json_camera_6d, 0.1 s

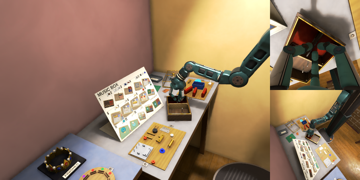R 287 58 1248, 10 84 53, 99 -5 -11, 16, tips 0 -16 152, 14 8 152, -14 8 152. Base. Camera 734, -10 -87 -48
{"arm": {"position": [0.287, 0.058, 1.248], "rotation": [0.069, -0.537, 0.841, 0.993, -0.049, -0.112], "gripper": 0.016, "thumb": [0.000, -0.016, 0.152], "index": [0.014, 0.008, 0.152], "middle": [-0.014, 0.008, 0.152]}, "base": [0.000, 0.000, 0.000]}

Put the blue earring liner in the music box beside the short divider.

{"arm": {"position": [0.285, 0.042, 1.239], "rotation": [0.071, -0.534, 0.843, 0.992, -0.048, -0.114], "gripper": 0.016, "thumb": [0.000, -0.016, 0.152], "index": [0.014, 0.008, 0.152], "middle": [-0.014, 0.008, 0.152]}, "base": [0.000, 0.000, 0.000]}
